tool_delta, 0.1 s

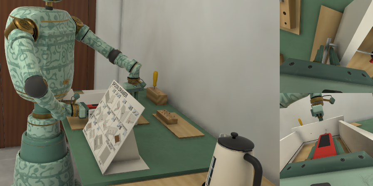R -175 562 1570, 90 2 43, 43 0 -90, 42. L -1 554 1678, 4 100 7, -90 7 -43, 20. Base. Camera 644, 2 28 96, 100 -7 0

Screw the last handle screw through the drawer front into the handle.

R501499497500500500490 L500500500495505501499 B500500500
